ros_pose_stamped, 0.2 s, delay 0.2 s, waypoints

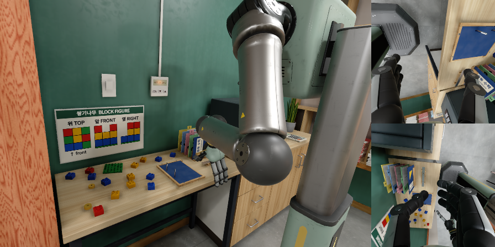R 403 -261 458, 0 1 -100, -99 -16 0, 18, tips 0 -19 145, 23 17 146, 0 17 146, -23 17 146. L 255 132 139, 25 -24 -94, 96 -6 27, 126, tips 0 76 145, 23 -74 147, 0 -74 147, -23 -74 147. Base. Camera -253 689 534, 76 -60 -26, -61 -79 7
right_pose: {position: {x: 0.4035, y: -0.2608, z: 0.4582}, orientation: {x: -0.762, y: 0.647, z: 0.002, w: 0.002}}
right_gripper: {position: 0.0184}
right_thumb: {thumb_x: 0.0000, thumb_y: -0.0191, thumb_z: 0.1449}
right_index: {index_x: 0.0230, index_y: 0.0171, index_z: 0.1464}
right_middle: {middle_x: 0.0000, middle_y: 0.0171, middle_z: 0.1464}
right_ring: {ring_x: -0.0230, ring_y: 0.0171, ring_z: 0.1464}
left_pose: {position: {x: 0.2552, y: 0.1316, z: 0.1388}, orientation: {x: 0.727, y: 0.664, z: 0.008, w: 0.176}}
left_gripper: {position: 0.1261}
left_thumb: {thumb_x: 0.0000, thumb_y: 0.0757, thumb_z: 0.1449}
left_index: {index_x: 0.0230, index_y: -0.0741, index_z: 0.1465}
left_middle: {middle_x: 0.0000, middle_y: -0.0741, middle_z: 0.1465}
left_ring: {ring_x: -0.0230, ring_y: -0.0741, ring_z: 0.1465}
base: {forward: 0.0000, left: 0.0000, turn_left: 0.000}

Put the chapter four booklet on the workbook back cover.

right_pose: {position: {x: 0.4050, y: -0.2603, z: 0.4580}, orientation: {x: -0.764, y: 0.645, z: 0.004, w: 0.002}}
right_gripper: {position: 0.0189}
right_thumb: {thumb_x: 0.0000, thumb_y: -0.0187, thumb_z: 0.1448}
right_index: {index_x: 0.0230, index_y: 0.0167, index_z: 0.1466}
right_middle: {middle_x: 0.0000, middle_y: 0.0167, middle_z: 0.1466}
right_ring: {ring_x: -0.0230, ring_y: 0.0167, ring_z: 0.1466}
left_pose: {position: {x: 0.2563, y: 0.1319, z: 0.1386}, orientation: {x: 0.729, y: 0.661, z: 0.009, w: 0.178}}
base: {forward: 0.0826, left: 0.0826, turn_left: -0.082}
